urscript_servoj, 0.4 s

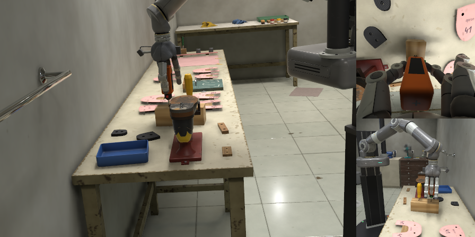R joints -48 59 -26 66 5 70 32, 645 381 153, 2 -1 -100, 86 -51 2, 35, tips 0 -30 175, 30 106 172, 0 28 178, -30 95 176. Torso joints 840. Base. Camera -993 926 518, 91 -32 -28, -35 -93 -8
servoj([-0.8316, 1.0287, -0.4574, 1.1588, 0.0930, 1.2194, 0.5572])
rq_move(196)
set_thumb([0.000, -0.030, 0.175])
set_index([0.030, 0.106, 0.172])
set_middle([0.000, 0.028, 0.178])
set_ring([-0.030, 0.095, 0.176])
set_torso([0.840])
set_base([0.000, 0.000, 0.0000])

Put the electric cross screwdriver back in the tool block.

servoj([-0.8295, 1.0358, -0.4520, 1.1644, 0.1011, 1.2013, 0.5577])
rq_move(221)
set_thumb([0.000, -0.018, 0.171])
set_index([0.030, 0.107, 0.171])
set_middle([0.000, 0.008, 0.171])
set_base([0.000, 0.000, 0.0006])
